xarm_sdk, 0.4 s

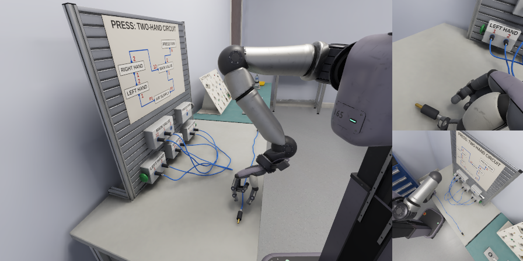R 342 -16 43, 21 53 -82, 93 -36 0, 13, tips 12 22 104, 13 58 105, 5 36 62, -8 34 56. Base. Camera 437 380 479, 6 -90 -44, -100 -3 -8
arm.set_servo_cartesian([341.8, -15.5, 42.8, 179.8, -34.5, 69.1])
arm.set_gripper_position(135)
arm.move_thumb(12.3, 21.6, 104.2)
arm.move_index(12.7, 57.9, 104.9)
arm.move_middle(5.3, 36.0, 61.7)
arm.move_ring(-8.2, 34.0, 55.6)
base.move(0.0, 0.0, 0.0)

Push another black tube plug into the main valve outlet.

arm.set_servo_cartesian([352.4, 6.1, 12.1, 180.4, -34.6, 69.2])
arm.set_gripper_position(134)
arm.move_index(12.5, 57.8, 105.0)
arm.move_middle(5.2, 36.4, 61.8)
arm.move_ring(-8.2, 34.2, 55.6)
base.move(0.1, -0.1, 0.0)
